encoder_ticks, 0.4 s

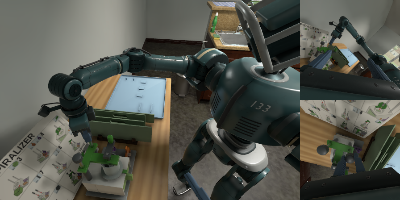R joints 98 27 -86 62 94 -100 -140, 581 -189 265, 0 1 -100, -7 -100 -1, 25. L joints 56 33 -15 88 -58 85 -19, 483 135 423, -7 -99 -10, -91 2 42, 110. Torso joints 460. Base. Camera 537 190 715, -35 -66 -66, -89 46 1
3168,2351,1068,2758,3115,909,458,25,2683,2418,1876,3052,1393,3016,1828,110,460,0,0,2048

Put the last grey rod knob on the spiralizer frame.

3163,2352,1069,2761,3112,913,496,0,2683,2418,1875,3051,1393,3016,1828,110,460,0,0,2048
